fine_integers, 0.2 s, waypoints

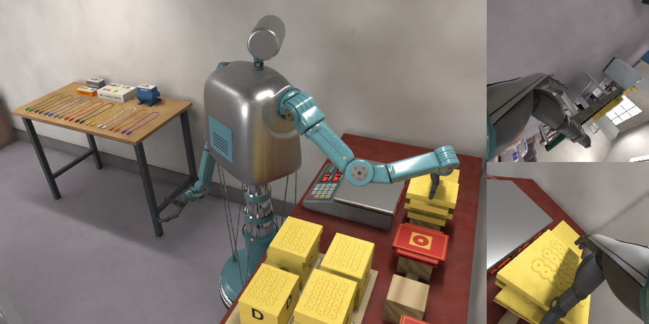R 407 -583 983, 1 1 -100, 88 47 1, 96, tips 16 -36 107, 21 130 107, 4 130 109. L -379 236 740, -92 2 39, 39 1 92, 96, tips 15 12 123, 21 -106 124, 4 -106 125. Base. Camera -810 -1246 1933, 43 72 -54, 83 -55 -7
40749,-58295,98332,16137,26931,186,9600,1562,-3613,10668,2139,12967,10727,420,13000,10855,-37938,23645,73954,8881,-9280,-13712,9600,1517,1197,12310,2120,-10566,12424,411,-10619,12530,0,0,0

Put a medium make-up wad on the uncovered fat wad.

40749,-58302,98236,16148,26915,197,9600,1562,-3313,10968,2139,12667,11027,420,12700,11155,-37932,23637,73952,8881,-9280,-13712,9600,1517,1197,12310,2120,-10566,12424,411,-10619,12530,13,6,-1
